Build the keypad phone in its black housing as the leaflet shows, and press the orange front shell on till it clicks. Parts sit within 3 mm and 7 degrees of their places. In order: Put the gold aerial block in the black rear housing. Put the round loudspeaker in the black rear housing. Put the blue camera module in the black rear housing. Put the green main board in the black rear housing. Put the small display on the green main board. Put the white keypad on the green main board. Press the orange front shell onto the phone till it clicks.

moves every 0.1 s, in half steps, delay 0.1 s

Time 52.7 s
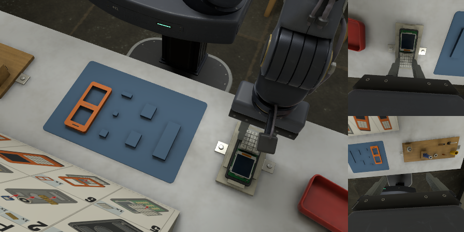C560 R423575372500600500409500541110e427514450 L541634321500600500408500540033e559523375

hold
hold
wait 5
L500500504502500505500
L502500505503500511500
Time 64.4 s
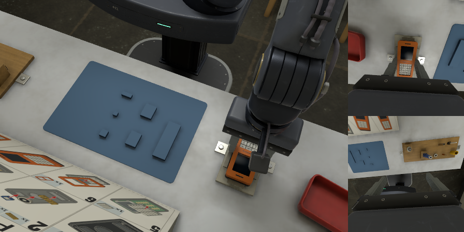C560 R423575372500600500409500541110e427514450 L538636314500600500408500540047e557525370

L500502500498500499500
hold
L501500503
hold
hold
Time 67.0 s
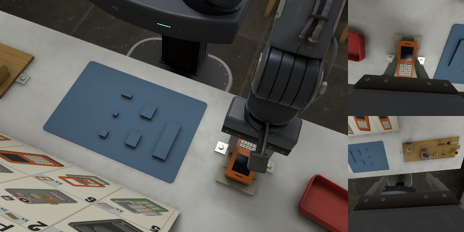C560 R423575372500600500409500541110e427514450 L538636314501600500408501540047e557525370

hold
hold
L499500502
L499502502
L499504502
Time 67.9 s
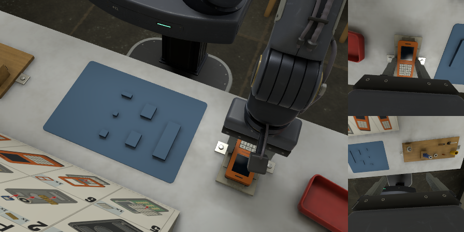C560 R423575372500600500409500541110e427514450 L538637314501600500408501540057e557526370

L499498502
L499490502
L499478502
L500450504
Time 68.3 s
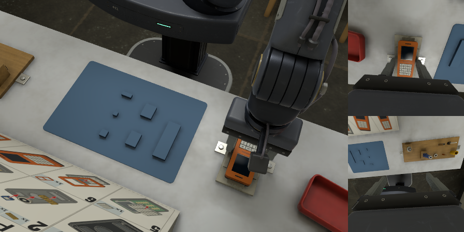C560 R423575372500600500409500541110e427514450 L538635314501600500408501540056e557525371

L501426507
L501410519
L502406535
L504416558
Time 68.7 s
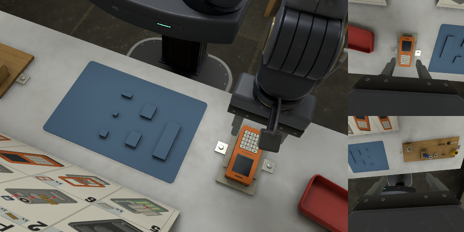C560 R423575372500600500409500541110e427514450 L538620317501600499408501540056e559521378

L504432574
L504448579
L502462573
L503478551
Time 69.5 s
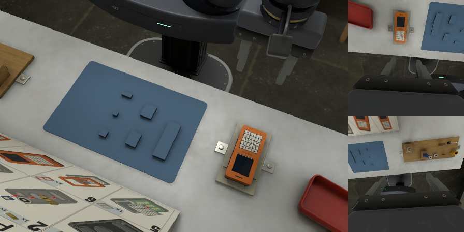C560 R423575372500600500409500541110e427514450 L539604337501600500408501540056e568515403

hold
hold
hold
hold
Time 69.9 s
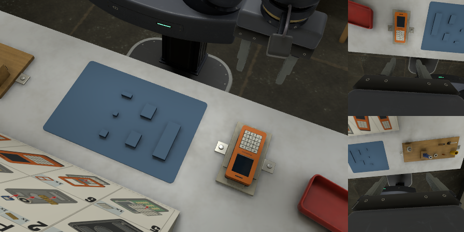C560 R423575372500600500409500541110e427514450 L539604337501600500408501540056e568515403

hold
hold
hold
hold
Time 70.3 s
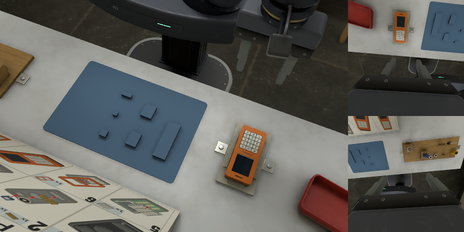C560 R423575372500600500409500541110e427514450 L539604337501600500408501540056e568515403

done
